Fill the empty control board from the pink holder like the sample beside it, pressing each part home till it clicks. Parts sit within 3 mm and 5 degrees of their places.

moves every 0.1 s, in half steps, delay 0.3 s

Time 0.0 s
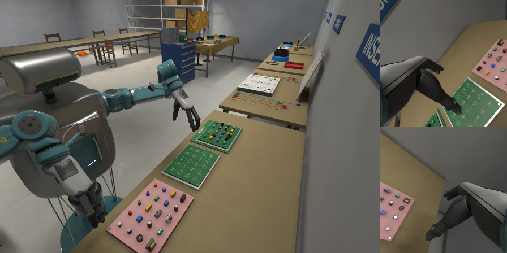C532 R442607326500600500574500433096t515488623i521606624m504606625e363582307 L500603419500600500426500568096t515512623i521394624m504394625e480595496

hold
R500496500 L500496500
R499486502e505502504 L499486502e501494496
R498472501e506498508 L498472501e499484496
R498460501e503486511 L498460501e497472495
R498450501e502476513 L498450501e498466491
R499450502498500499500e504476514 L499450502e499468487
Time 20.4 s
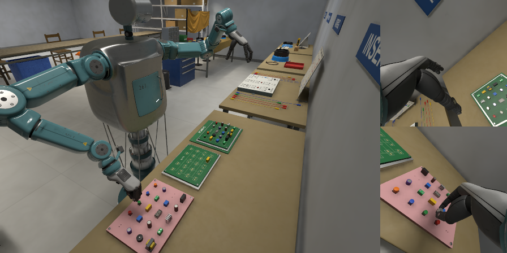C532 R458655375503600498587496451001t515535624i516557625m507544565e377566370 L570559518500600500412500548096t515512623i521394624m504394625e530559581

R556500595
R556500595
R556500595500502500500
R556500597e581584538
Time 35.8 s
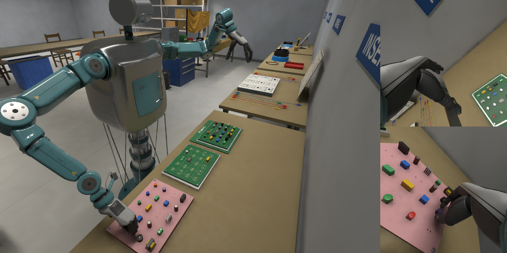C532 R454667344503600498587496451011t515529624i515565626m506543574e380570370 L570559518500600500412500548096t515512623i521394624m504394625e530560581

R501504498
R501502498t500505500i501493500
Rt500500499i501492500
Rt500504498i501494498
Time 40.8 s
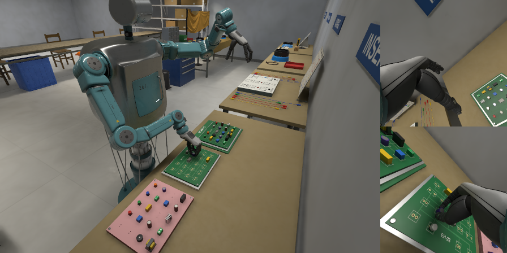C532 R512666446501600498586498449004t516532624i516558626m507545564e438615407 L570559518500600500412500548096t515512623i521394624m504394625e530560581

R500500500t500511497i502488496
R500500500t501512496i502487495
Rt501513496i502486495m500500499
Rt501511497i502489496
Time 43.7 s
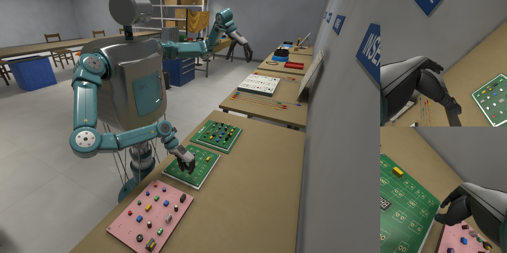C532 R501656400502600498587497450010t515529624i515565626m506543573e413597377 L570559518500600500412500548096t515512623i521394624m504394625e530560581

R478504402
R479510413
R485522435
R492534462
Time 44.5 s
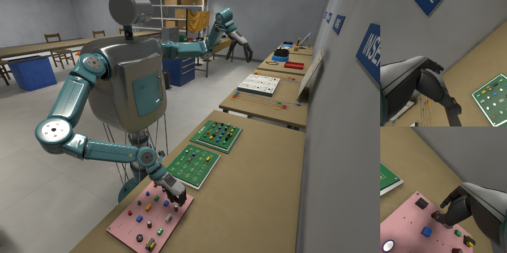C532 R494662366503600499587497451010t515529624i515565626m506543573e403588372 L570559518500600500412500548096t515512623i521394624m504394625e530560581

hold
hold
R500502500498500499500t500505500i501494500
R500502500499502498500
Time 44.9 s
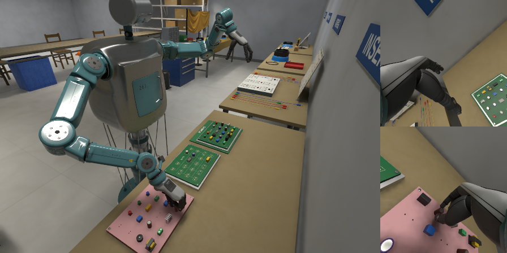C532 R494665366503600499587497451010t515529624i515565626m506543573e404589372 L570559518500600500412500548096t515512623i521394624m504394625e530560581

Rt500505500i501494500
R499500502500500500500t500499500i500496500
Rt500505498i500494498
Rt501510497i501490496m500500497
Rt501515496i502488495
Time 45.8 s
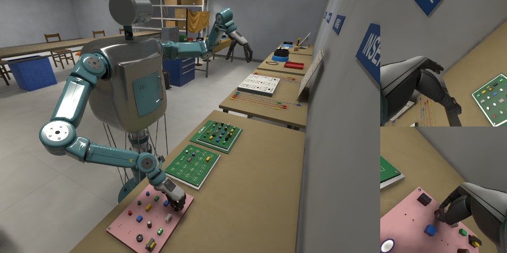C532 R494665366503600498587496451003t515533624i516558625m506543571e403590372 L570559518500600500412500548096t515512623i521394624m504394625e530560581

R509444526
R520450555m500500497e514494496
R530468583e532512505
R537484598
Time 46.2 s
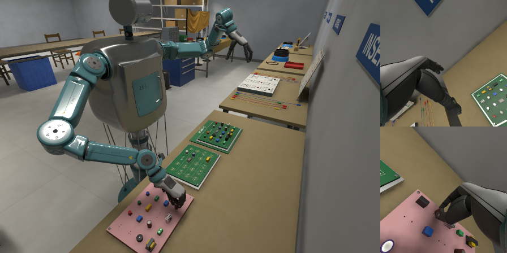C532 R494659367504600498587496451003t515533624i516559625m506544568e403587371 L570559518500600500412500548096t515512623i521394624m504394625e530560581

R538494600m500500497
R537500602
R537500602500502500500
R537500602m500501499e564540539
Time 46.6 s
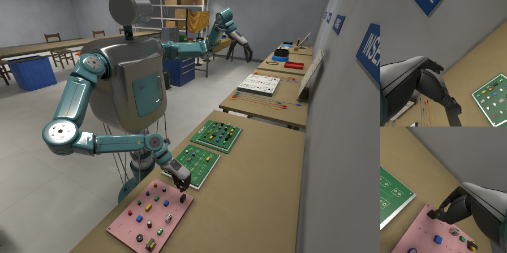C532 R500653384504600498587496451003t515533624i516559625m506544566e411592374 L570559518500600500412500548096t515512623i521394624m504394625e530560581

R537500602e567536544
R538500600e567534550
R538500600e567532557
R536500600e566528560
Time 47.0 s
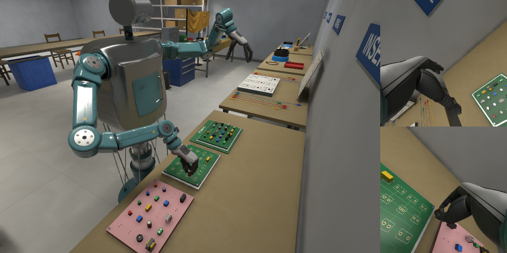C532 R509653408503600498587496450003t515533624i516559625m506544563e424601382 L570559518500600500412500548096t515512623i521394624m504394625e530560580

R537502598e563524564
R533510588e553520563
R527518574e542518558
R515530548e521516541
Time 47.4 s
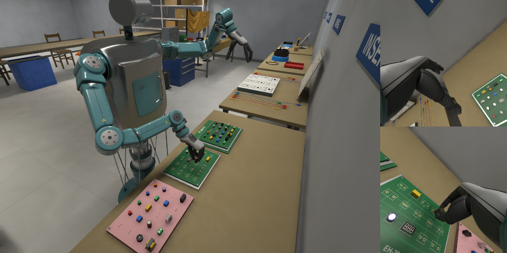C532 R516653427503600498587496450003t515533624i516559625m507545563e438607394 L570559518500600500412500548096t515512623i521394624m504394625e530560580

R507538525e507514527
R504534509e498510514
R501524502e498506508
R500512500e498502501
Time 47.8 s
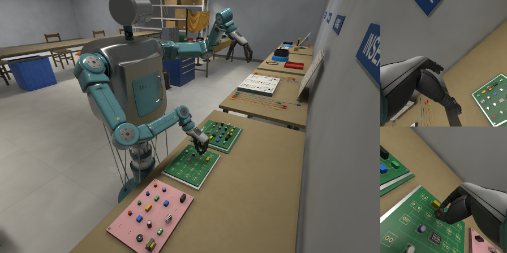C532 R521659440503600498587496450003t515533624i516559625m507545563e443610404 L570559518500600500412500548096t515512623i521394624m504394625e530560581

hold
hold
R498500499
R498502499502502501500
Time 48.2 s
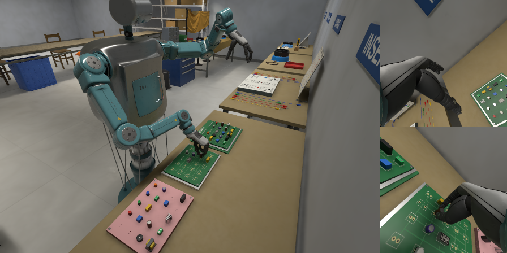C532 R521662441504600498587496450003t515533624i516559625m507545563e443611405 L570559518500600500412500548096t515512623i521394624m504394625e530560581

hold
R500502500
R500506500
R500510500
R498514499
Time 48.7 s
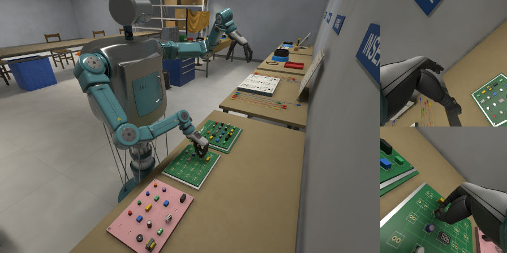C532 R521662441503600499586497449003t515533624i516559625m507545563e443611405 L570559518500600500412500548096t515512623i521394624m504394625e530560581

R496516499
R494518498
R494520498
R498510499
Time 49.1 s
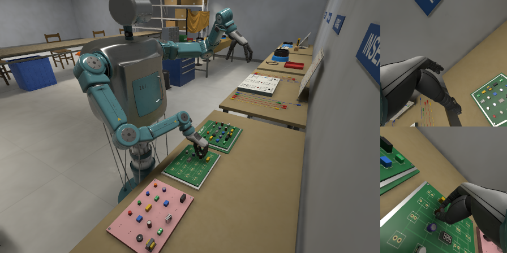C532 R521664441504600499586496449003t515533624i516559625m507545563e442611405 L570559518500600500412500548096t515512623i521394624m504394625e530560581

R500500500
R500498500
R500500500
hold
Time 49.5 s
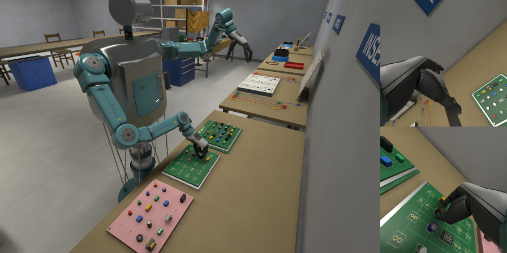C532 R521664441504600499586496449003t515534624i516559625m507545563e442612405 L570559518500600500412500548096t515512623i521394624m504394625e530560581

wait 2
R500500500t501506498i501493498
R500498500t500501500i500500501
Rt500499500i500501500
Rt500498500i500501500
Rt500498500i500502499
Rt500497500i500502500
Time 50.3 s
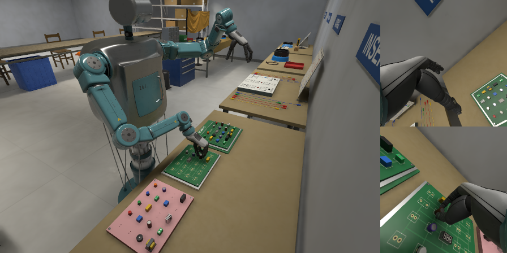C532 R521664441503600499586497449005t515533624i515561626m507545563e442612405 L570559518500600500412500548096t515512623i521394624m504394625e530560581

Rt500497500i499504500
R500498500m500499503
R500486500m500500504
R499474496m500497506
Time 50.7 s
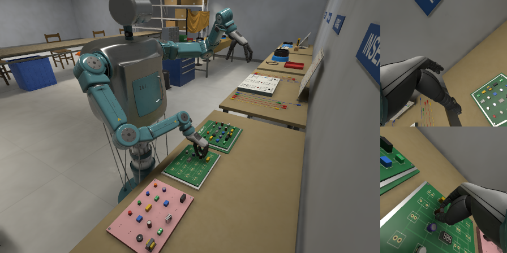C532 R521664441503600499586497449009t514529624i515563626m507545563e442612405 L570559518500600500412500548096t515512623i521394624m504394625e530560581

R486466475t501500500m500500507
R472466451e473482449
R457478423e451478432
R450492407500498500500m500500502e434476425
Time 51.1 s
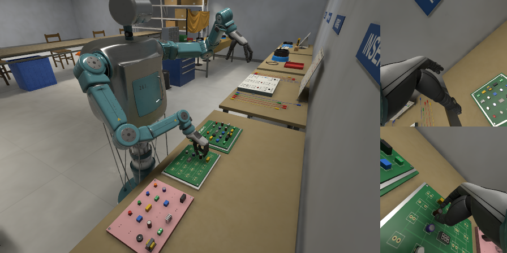C532 R521660440503600499586496449011t514528624i515566626m507543568e441611403 L570559518500600500412500548096t515512623i521394624m504394625e530560581

R444500399m500500502e423472428
R444502399e419466433
R444500397m500500502e419460440
R444500397e420456446
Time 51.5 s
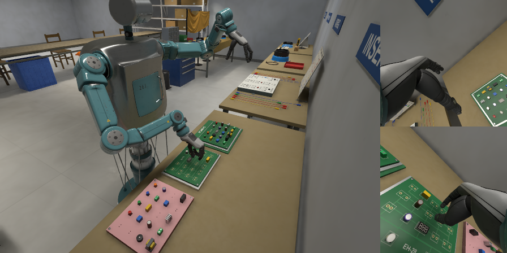C532 R512656423504600499587496450011t515528624i515566626m507543572e429605388 L570559518500600500412500548096t515512623i521394624m504394625e530560581

R444500397e422452453
R446500399e424448460
R446502399e429444465
R446502399
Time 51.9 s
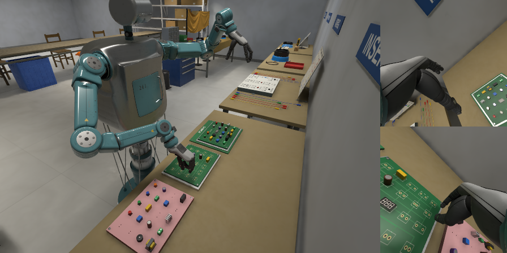C532 R500656402504600499587496450011t515528624i515566626m507543574e412596377 L570559518500600500412500548096t515512623i521394624m504394625e530560581

R449510409
R458522421500498500500
R471536448
R485544473
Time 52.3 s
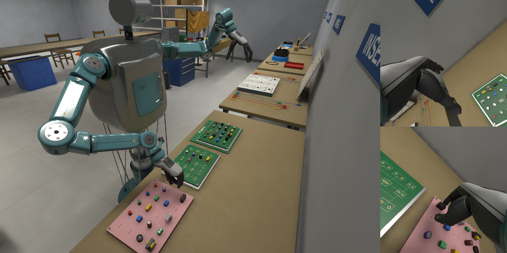C532 R488657381504600499587496450011t515528624i515566626m507543574e398586371 L570559518500600500412500548096t515512623i521394624m504394625e530560581

R494540492
R501528498
R500514500
R500504500
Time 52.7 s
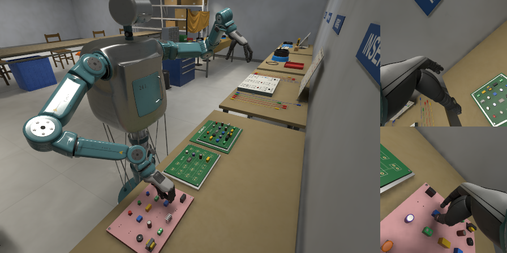C532 R483664372503600499587496451011t515528624i515566626m507543574e395586371 L570559518500600500412500548096t515512623i521394624m504394625e530560581

hold
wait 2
R500502500498500501500t500503500i501495499
R502504501t500505500i501492499
Ri501493500
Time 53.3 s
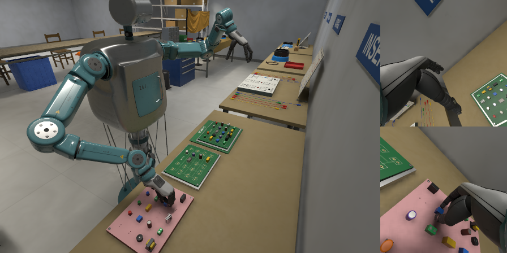C532 R483667372504600499587496451011t515528624i515566626m507543574e396587372 L570559518500600500412500548096t515512623i521394624m504394625e530560581

Rt500505500
Rt500501500i500499500
R500500500t501505498i501495498m500500499
Rt501510496i502490496m500500497
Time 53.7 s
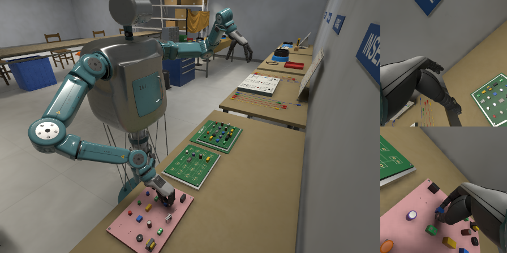C532 R483667372503600498587496451004t515532625i516559626m507543574e396587372 L570559518500600500412500548096t515512623i521394624m504394625e530560581

R500498500t501513495i502488495
R500488500t501513496m500500497
R501476502m500500497
R506458510m500500497
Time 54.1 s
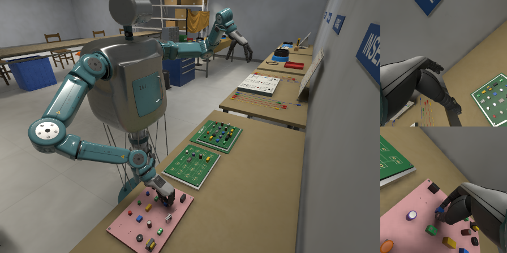C532 R483667372503600498587496451003t515533624i516558625m507543573e396587372 L570559518500600500412500548096t515512623i521394624m504394625e530560581

R512446522m500500497
R528452549
R541466576m500500497e542520506
R549484591e556538514
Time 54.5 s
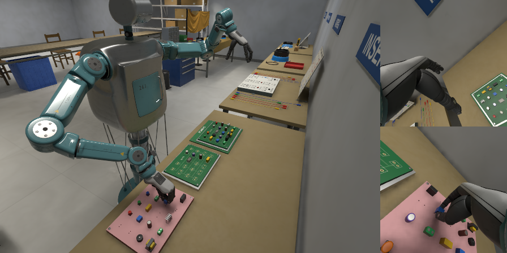C532 R484659374503600498587496451002t515533624i516558625m507544569e395584371 L570559518500600500412500548096t515512623i521394624m504394625e530560581

R553492592m500500497e565546521
R552500594e568552530
R552498594m500500497e571548535
R550500595e573546542
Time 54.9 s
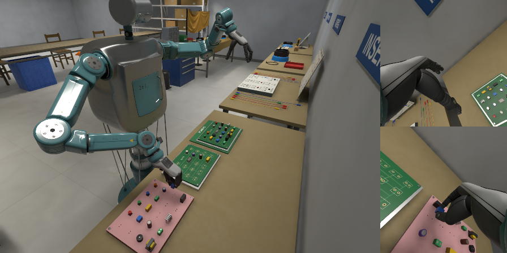C532 R494655391503600498587496451002t515533624i516558625m507544566e406591373 L570559518500600500412500548096t515512623i521394624m504394625e530560581

R550500595e574544548
R551500591501500498500m500501499e573540552
R550502589e571534556
R543510581e563528555
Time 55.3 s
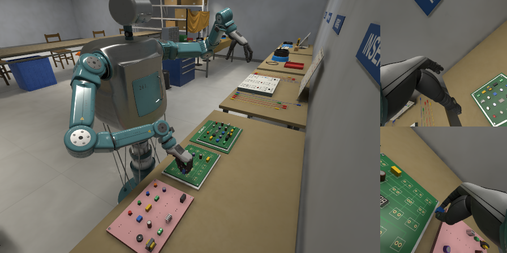C532 R503655408503600498587496451002t515533624i516558625m507544563e421601382 L570559518500600500412500548096t515512623i521394624m504394625e530559581

R537518569
R525530544
R512540522
R504534507
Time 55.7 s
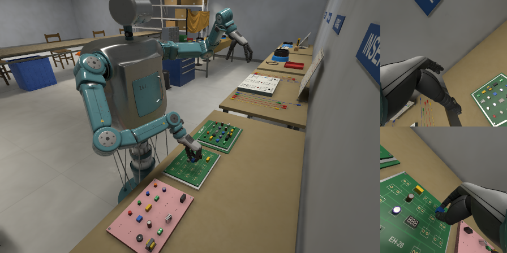C532 R513656426503600498587496451003t515533624i516558625m507545562e434607393 L570559518500600500412500548096t515512623i521394624m504394625e530560580

R499524502
R500512500
hold
hold
